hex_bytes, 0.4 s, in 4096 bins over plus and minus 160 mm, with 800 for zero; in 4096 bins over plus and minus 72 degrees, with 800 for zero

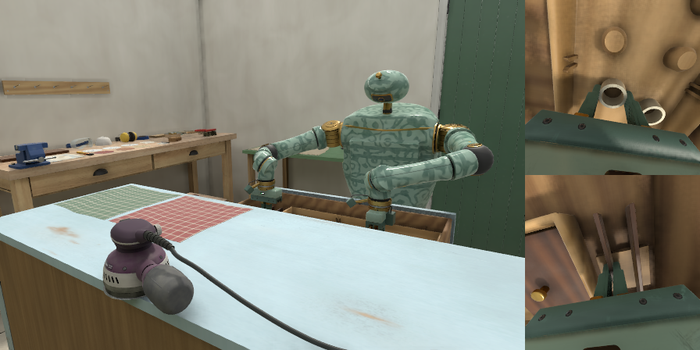R 6 457 1251, 1 100 0, -83 0 55, 5. L 345 462 1005, 1 100 -1, 56 0 83, 42. Base. Camera 486, -1 22 97, 100 2 0

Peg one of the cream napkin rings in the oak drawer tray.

808800672800800800FFF7DA80C658800800800B63800800800
